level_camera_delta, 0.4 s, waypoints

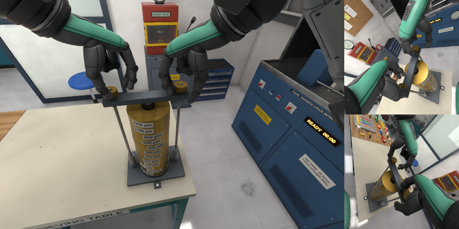R 24 168 250, 0 100 0, -81 0 58, 35, tips 17 23 124, 23 72 125, 7 74 125, -10 40 66, -21 39 60. L -108 164 256, 2 100 0, -57 1 -82, 35, tips 16 -21 124, 23 -70 125, 6 -71 125, -10 -40 66, -21 -39 60. Base. Camera 1310, 1 68 73, 100 -2 0

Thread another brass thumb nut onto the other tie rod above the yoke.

R513502550499501499498t499499500i500499500m498493498r500500500l499500500 L453501508500500500498t497497499i500500500m500499500r500500500l500500500 B501500499
